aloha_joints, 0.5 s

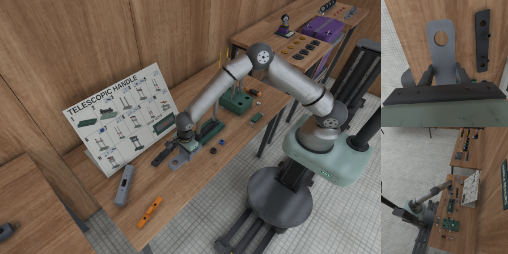R joints 67 54 36 88 -38 51 -15, 468 -396 768, 0 0 -100, -3 -100 0, 49. Torso joints 447. Base. Camera 897 41 1633, -49 -46 -74, -69 72 0
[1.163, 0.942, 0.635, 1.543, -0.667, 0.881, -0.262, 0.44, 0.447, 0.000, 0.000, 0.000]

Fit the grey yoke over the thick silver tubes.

[1.383, 0.674, 0.757, 1.746, -0.552, 0.947, -0.380, 0.35, 0.447, 0.000, 0.000, 0.000]
